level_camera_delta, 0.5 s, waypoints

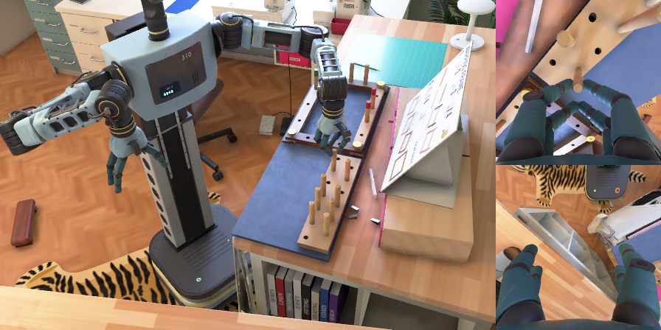R -349 831 882, 0 100 0, 79 0 62, 112, tips 19 -66 131, 19 66 131, -19 66 131, -19 -66 131. L 166 1021 1133, 0 100 0, -93 -1 -38, 10, tips 18 12 131, 19 -14 131, -19 -6 129, -19 6 129. Base. Camera 2049, -6 69 73, 100 9 0

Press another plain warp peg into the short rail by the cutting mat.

R500500500500500500500t500500500i500500500m500500500r500500500 L508470553501499499490t500477487i500536475m500528480r500471480 B500500500
